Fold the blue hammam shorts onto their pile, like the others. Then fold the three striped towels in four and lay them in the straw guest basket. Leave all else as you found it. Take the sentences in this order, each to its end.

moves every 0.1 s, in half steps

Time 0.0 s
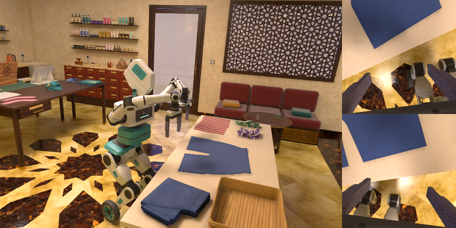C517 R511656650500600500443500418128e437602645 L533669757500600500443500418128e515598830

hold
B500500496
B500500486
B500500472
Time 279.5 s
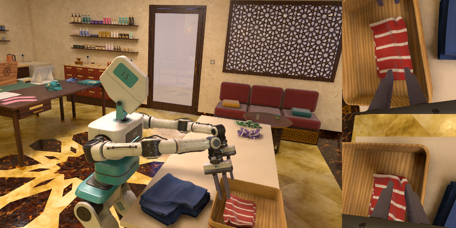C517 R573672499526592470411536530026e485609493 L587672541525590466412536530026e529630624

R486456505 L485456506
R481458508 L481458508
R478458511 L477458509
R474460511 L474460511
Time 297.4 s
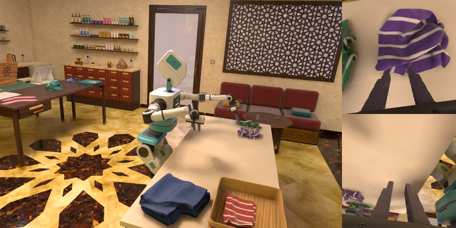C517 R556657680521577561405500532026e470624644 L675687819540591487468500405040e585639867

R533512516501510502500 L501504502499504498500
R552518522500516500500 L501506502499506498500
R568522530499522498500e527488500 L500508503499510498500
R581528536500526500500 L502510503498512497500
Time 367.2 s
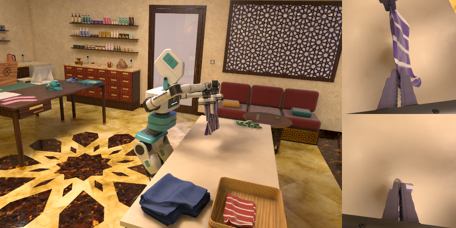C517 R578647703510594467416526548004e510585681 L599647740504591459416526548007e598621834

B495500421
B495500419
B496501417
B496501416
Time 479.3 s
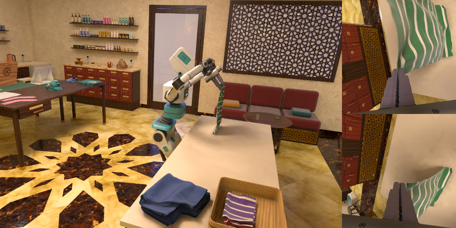C517 R616600781565576501425565513002e519584740 L633600843556576466429565527002e600583933

R550542487 L550542487
R550542487 L550542487
R550542487e518508502 L548544488
R548542488 L548544488
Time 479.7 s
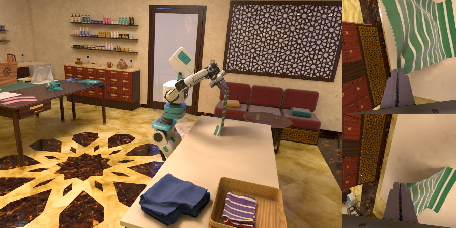C517 R627610778565576501425565513002e524586739 L644610840556576466429565527002e604589931

R546542489499502498500 L548544488
R548544488 L547544487502500499500e510518493
R548546488 L545544488
R545548488 L545546488
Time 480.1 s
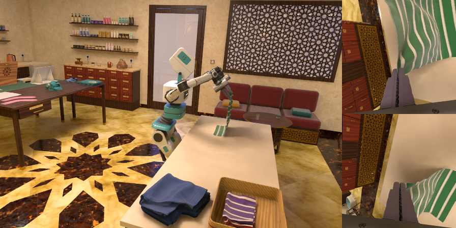C517 R637619775565576500425565513002e530589740 L654619837556576467429565528002e607594929

R545546488499500498500 L546548489
R545546488 L545548488
R544546489498500501500 L545546488500500497500
R544548489 L544546489
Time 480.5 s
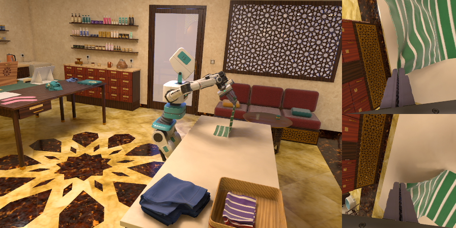C517 R646628773566576500425565512002e537593741 L663629835556576467429565528002e609600927

R544548489 L544548489
R544548489 L544548489500500500500
R544548489e527514510 L542548490
R541548488 L541546488
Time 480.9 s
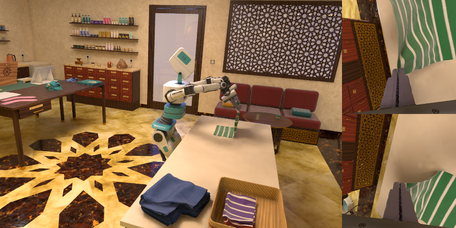C517 R657641770565576499424565512002e543596743 L674640832556576467429565528002e612606923

R537544491 L537544491
R533540491 L533540491e506516484
R529534492 L529534492e504512485
R523528494 L523530494
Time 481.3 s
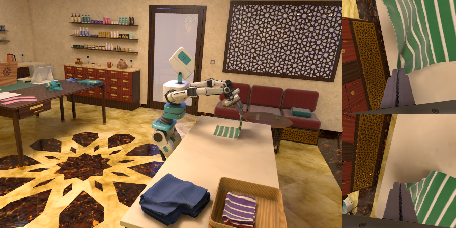C517 R664649768565576499425565512002e549600745 L681649829556576467429565528002e613610919

R518524495 L519524496
R515518497 L515518497
R510512498 L509512496
R506506498 L506506498
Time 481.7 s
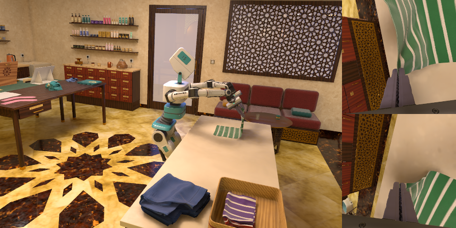C517 R667654767565576499425565512002e552603746 L684654829556576467429565528002e613613917

hold
R500500500
hold
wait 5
R496500501 L497500502
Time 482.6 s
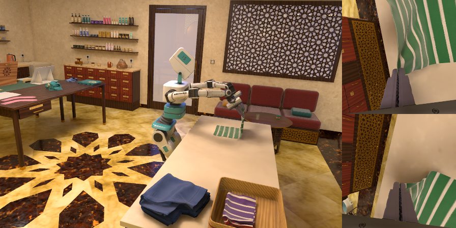C517 R668654767565576499425565512002e552603746 L685654829557576467429565528002e613613917

R492502503 L493502505
R486504508499500498500 L486504508502500499500
R480504509 L481508511
R471508511 L473508514
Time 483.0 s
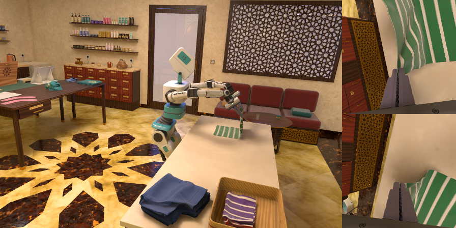C517 R665655768566575499425566511002e549602744 L682655830557575468430565529002e613613920

R465512513 L465512517502500499500
R457514516497500500500 L459516519
R451518517 L454520518500500497500
R447522518497500500500 L449522519e496498532
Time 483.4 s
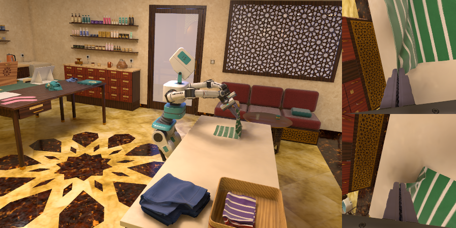C517 R654659772566575498426566510002e544602741 L672659835559574468431567529002e613614928

R446526516497500500500 L446526516503500498500
R446528514496500501500e472498485 L446528514504500499500
R446530514e476500487 L448530512504500499500
R448532512497500502500e478506486 L449532514504500499500
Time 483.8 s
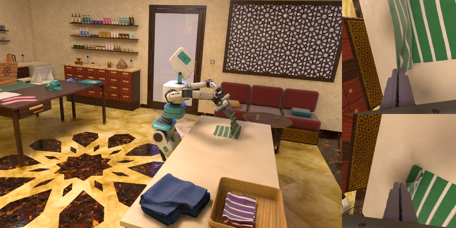C517 R643665776567574496426567508002e537602737 L660665838560574470432567530002e612614933

R449534511496500501500e477510485 L449534511503500498500
R452538512e481514487 L452536512
R453538513e480516485 L455538512502502499500
R455540512500500500500e484518487 L455542512
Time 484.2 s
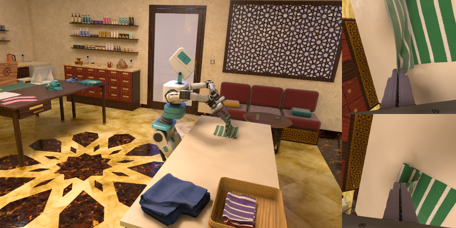C517 R633672778567574494426567507002e533605734 L651672841561574471433567532002e612617935

R456544511499498498500e484522487 L456544511
R458548510e488524489 L458546510500502500500
R460548509e488526489 L461548510
R463550509e490524490 L465550510
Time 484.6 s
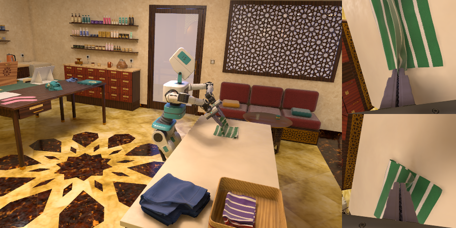C517 R623683781567574494427568506002e530610731 L641683843561574470434568532002e612622937

R467552509502498499500e493528493 L469550507499500498500
R474552508500498497500 L473550507
R476550507 L475552506
R479546505e495544493 L481546504502502499500
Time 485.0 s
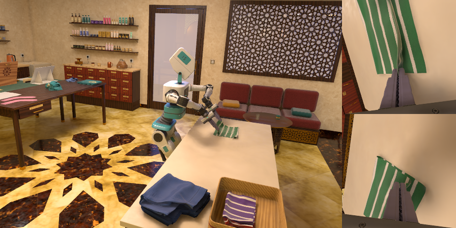C517 R617694783568573495427569505002e529617730 L635694845561573469435568532002e612629937

R483540504 L485540503
R490532502500500497500 L490532502499500498500
R494526502 L492526503
R496518501 L495518503
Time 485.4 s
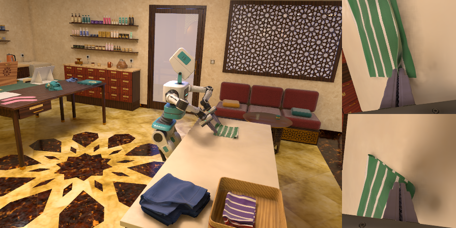C517 R615700783569572495428569505002e528623729 L633700845562572469435569532002e612634936

R497510500 L497512502
R498506501
R500502500
hold
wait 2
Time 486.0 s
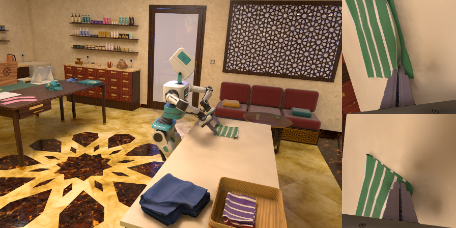C517 R615702783569572495428569505002e528624729 L633702846562572469435569532002e612635936

hold
hold
R526500492498502494500 L513500494498500494500
R547500484499502488500 L522500489495500489500
R536502489 L514502492
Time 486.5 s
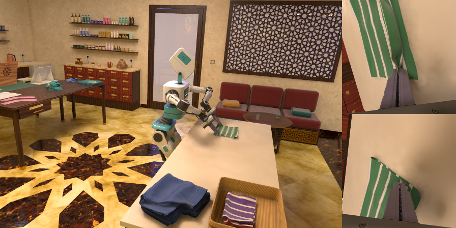C517 R621702781572569494431573506002e530625730 L636702844565569468439573530002e612636936

L503500498
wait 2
L500500500
hold
R500498500 L500498500
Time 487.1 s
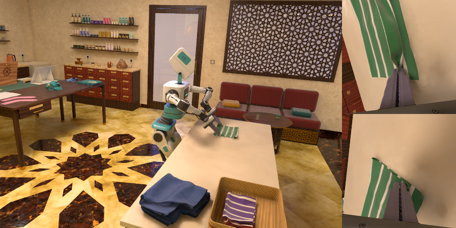C517 R621702781573569494432573506002e530626730 L636702844565568467439573530002e612636936

R502494499 L502494499
R503486498 L504486499
R506474498e500478500 L509476499501500502500e503474500
R510464498500500503500e500472500 L512464496502500503500
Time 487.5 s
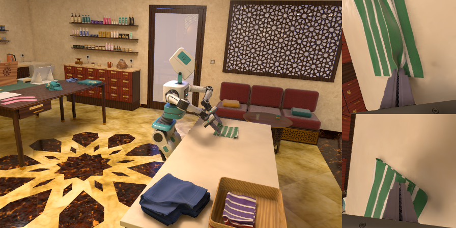C517 R622698780573569495432573506002e530623730 L637698844565569468438572531002e612633936

R517454496499500506500e501468502 L518452495502500503500
R523446494500500507500e503464505 L524444493502500503500
R530440494e509460509 L533440491501500504500
R537440491501500504500 L540440491501500504500
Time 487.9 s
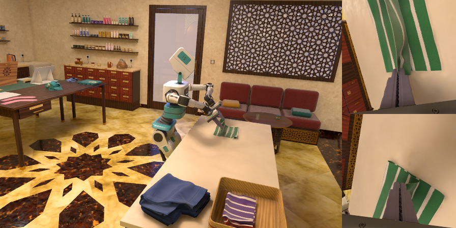C517 R628686779569572495428570505002e531616731 L643685842562572469436570532002e612625936

R550440487 L552440488502498503500
R560438485501502502500 L562438483502498503500
R566440483501502502500 L565440481
R563446485500502503500 L562448483501500502500
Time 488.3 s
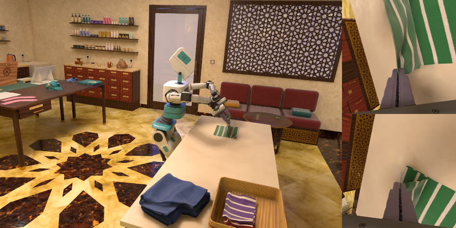C517 R641673775567574495427568507002e536609734 L656673838561574470434568532002e613618934

R550460487 L551460489501498502500
R530476491 L531476493
R503498498 L503498498
R477520506500500497500e488504494 L477520506498502497500
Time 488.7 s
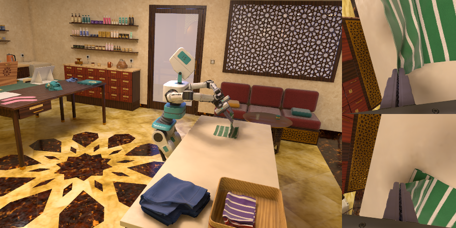C517 R645669774567574494427568507002e539606736 L660669837561574471433567532002e613616931

R455544512500500497500 L453542513
R443556516500498497500 L441554517499500496500
R442562514500498497500 L437560515499502496500e499526513
R445562512500498497500 L443562516e499526513
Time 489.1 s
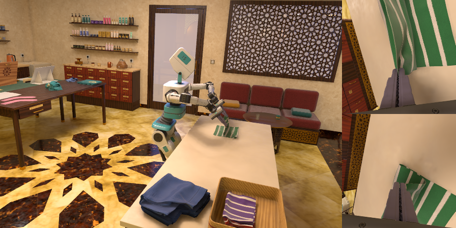C517 R633681777569572495428569506002e534611733 L648681841562572469436570532002e613621935

R452560512499500496500 L450560513498500497500e501532504
R459560512499500496500 L458560510498500497500
R465558510500500497500 L465560510498500497500
R471554508500500497500 L471556508
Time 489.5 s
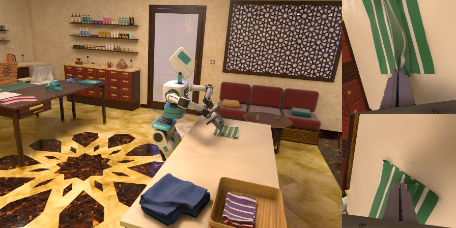C517 R625694780571570495430571505002e531619730 L639694843564570468437572530002e612629936

R477546506499500496500 L477546506500500497500
R483536504 L483538504500500497500
R490524502 L490526502499500498500
R494514502 L493516500
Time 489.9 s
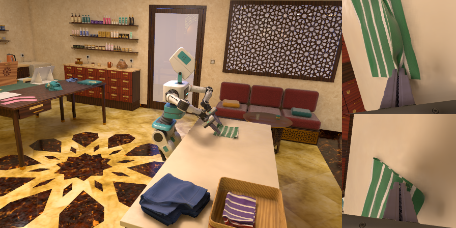C517 R622701781572569494432573505002e530625730 L636701844565569468438573530002e612635936

R497506500502500499500 L497506500
hold
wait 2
R500500500
R494500502 L497500502
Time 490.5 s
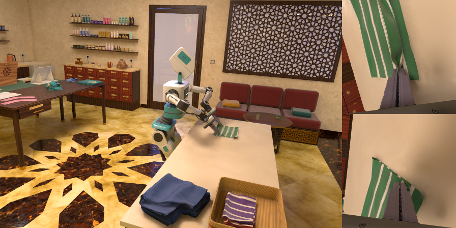C517 R621702781573568495432573506002e530625730 L636702844565569468438573530002e612636936

R488502504498500501500 L494500502501502502500
R481502504500498503500 L490500502
R477500506501498504500 L488500504502502503500
R476500507501498504500 L488500504
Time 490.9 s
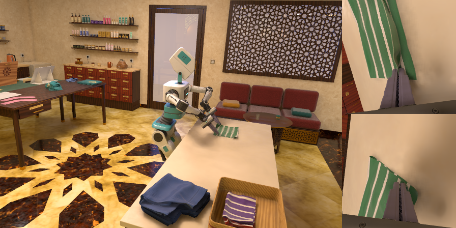C517 R618702781572569495431572505002e528625729 L634702845564570467438572531002e612635936

R476500507501500504500e488506496 L490500502502500503500
R479500505501500504500e488508496 L490500502502500503500e503490500
R483500504 L491500501
R491500501 L496500501501502502500
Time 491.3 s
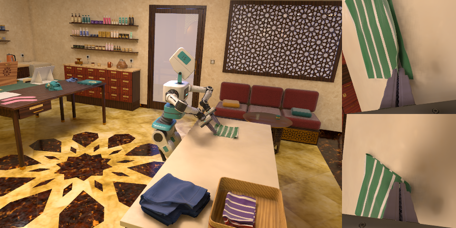C517 R613702783569572496428570505002e526626728 L632702845562572468436570533002e612634936

hold
hold
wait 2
R501500502500500500513 L500500500500500500513
hold
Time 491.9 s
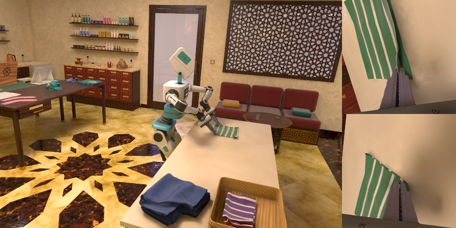C517 R613702783569572496428570505002e526627728 L631702845561572468436569534002e612634936

hold
hold
hold
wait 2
R499500498
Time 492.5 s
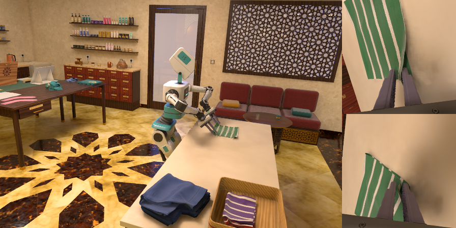C517 R613702783569572496428570505015e526627728 L632702845561572468436569534015e612634936

R497500500 L498500501
R496500501500498503500
R492500503 L491500501500500503500
R483498504499498506500 L482498505502502506500
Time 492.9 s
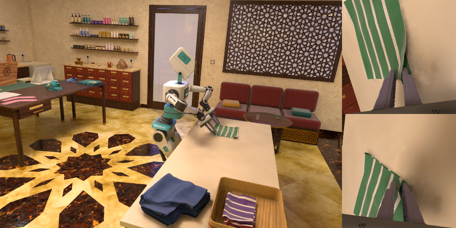C517 R612702783569573496427569504015e525626728 L631702845561573468436569534015e612634936

R475496506501498509500 L476494507505502507500
R473492507500498510500 L474492508506502508500
R476486507501500512500 L473486507505502511500
R477478506500500514500 L477478506506500513500
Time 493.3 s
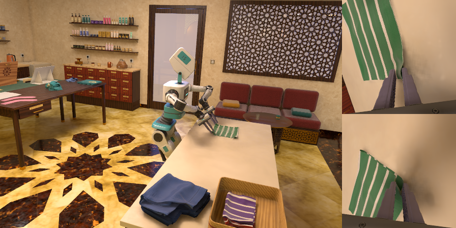C517 R606700785563577497423563503015e523624728 L625700847556578470432563537015e612631937

R482472503500500514500 L482472503508498514500
R491468501500504517500 L490468502508496514500
R497466500500506517500e522462511 L496466501508494514500
R501466502502506516500 L500466500508494514500
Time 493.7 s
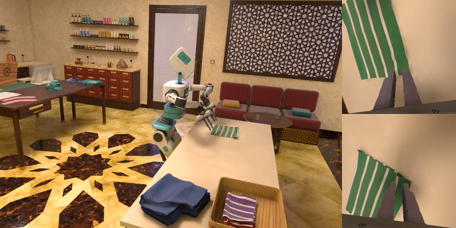C517 R604693785553585496416553505015e525617729 L622693848548584476425554538015e613625935

R500470500502506513500 L500470500506494513500
R500478500500504510500 L499478498503496508500
R501488502 L500488500501498504500
hold
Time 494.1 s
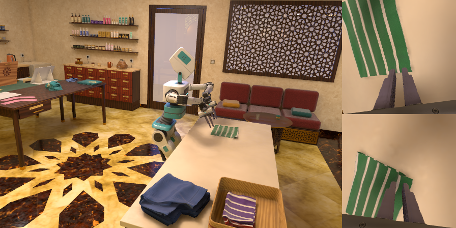C517 R604688786547588495412547508015e528613730 L622688848542588480420547538015e613622934

hold
hold
R502500499501498502540 L500500500500498500540
R506500498500496503540 L500500500500496503540
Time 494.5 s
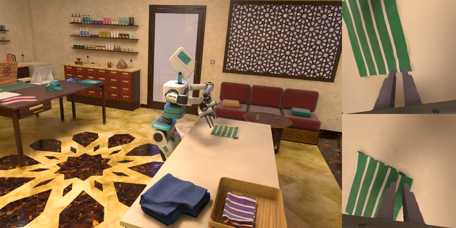C517 R604688785546589496412546508015e528613730 L622688848542588480420547537015e613622934

R515496497495494503540 L499498498496494505540
R520496498493492505540 L499496498495490506540
R526494499491490509540 L500494500491486509540
R532494497490488510531 L498494497490482510540e499496508
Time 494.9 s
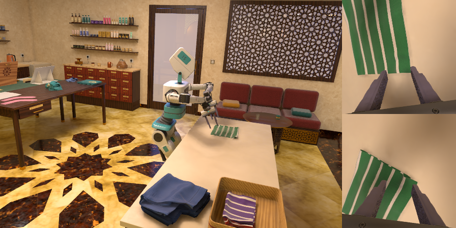C517 R609687785542591494409542499069e532611732 L622687848539590479414544527064e613622935

R539492497488484511500e542480524 L498494497488478511533
R542492497486480512500 L498492494488476514500
R545492498485480513500 L497492492484474516500
R545498498483480514500 L496496491484472516500
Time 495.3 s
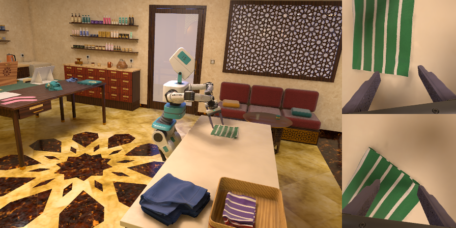C517 R618686784534594490407532482086e542607738 L621686846533591477407536506086e613622936

R544496500485480513500 L496496488486472515500
R543496502485480513500 L498496487486474515500
R543498502485478513500 L495498486484474516500
R541500503483478514500 L497498485484472516500
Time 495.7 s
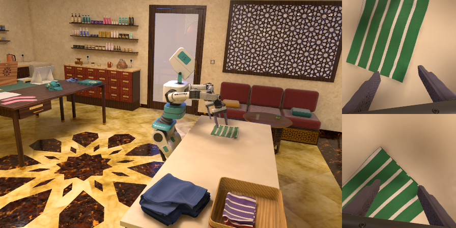C517 R628685784525595484409518464086e553606746 L621685843528592473404524483086e613625936

R540498504483480514500 L497498485484472516500
R541498506485480513500 L496498483484474516500
R538500505485480513500 L498500484486474515500
R536500506486478512500 L497500482486474515500
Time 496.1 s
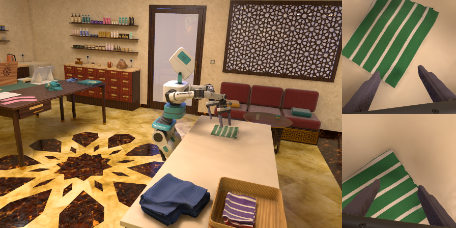C517 R636685785518595476414503449086e564606757 L620685840523592468408509462086e613628936

R535502512491476509500 L497500482486472515500
R536502513497474502500 L497500482489472512500
R538504515500474500500 L501502480495470506500
R538508515503474500500 L502504479498470501500
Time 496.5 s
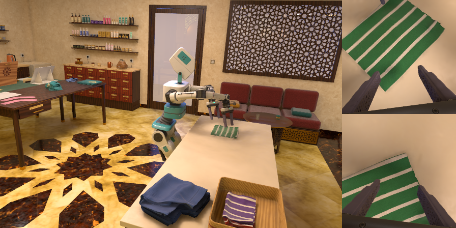C517 R644686788519596478426499433086e569608763 L620685836523592467419500442086e613630933

R535510519503474500500 L504510478500468500500
R537512521501474502500 L504512475501468502500
R535514522501474502500 L503516473501468502500
R535516522501474502500 L505518472501470502500e502498444
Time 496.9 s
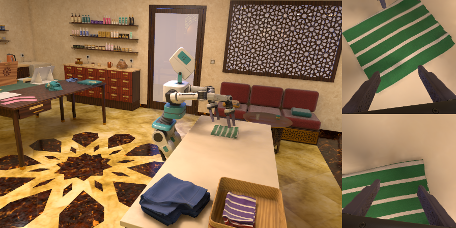C517 R652689793521596483440499420086e572612768 L620688830529592474435499424086e614631923

R535518525503472500500 L504520468500470500500
R533520526503472500500 L505520465500468500500
R530522525501474502500 L503524466500468500500
R528522526501476502500 L505524465501470502500
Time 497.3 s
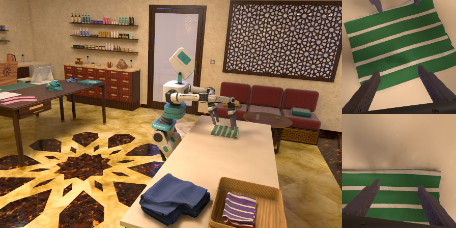C517 R659693798522597489458499409086e576617774 L621693823534592483455500411086e614632910

R526520526500478500500 L504522468501474502500
R521518522500480500500 L502520472500478500500
R515514518502484499500 L501516477500482500500
R512510514502488499500 L502512482500486500500
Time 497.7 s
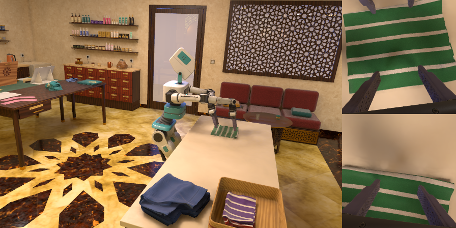C517 R663697803523597493471500404086e578621779 L622697817535593489470500404086e611635899

R509506509500494500500 L501508487500492500500
R505504507500496500500 L501506492500496500500
hold
hold
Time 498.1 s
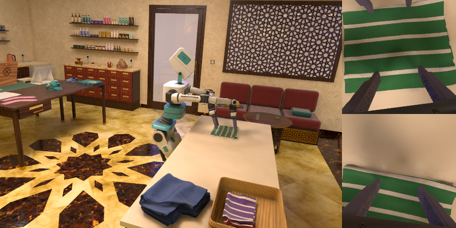C517 R664698804524597494474500404086e579622781 L622698815536593490473500404086e610635896

hold
hold
R503506500 L500506500
R503514500 L502512499
R502522499 L504518499
